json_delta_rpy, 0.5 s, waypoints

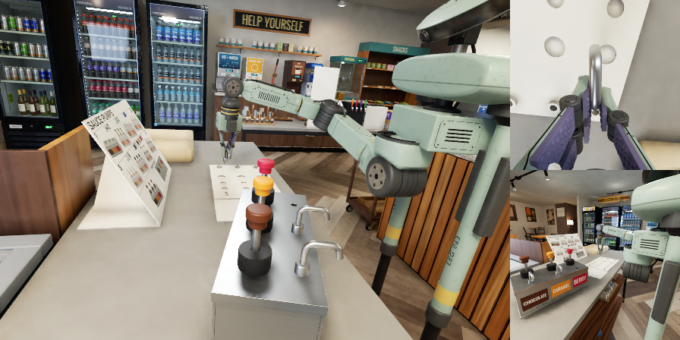R 698 -324 97, 5 -10 -99, 94 34 2, 7. Base. Camera 608 688 397, -2 -94 -34, -100 -1 8

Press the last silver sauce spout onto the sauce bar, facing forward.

{"arm": {"position": {"x": -81.0, "y": 183.5, "z": 46.0}, "rotation": {"roll": 2.8, "pitch": 0.6, "yaw": 27.2}, "grip": 0.00}}
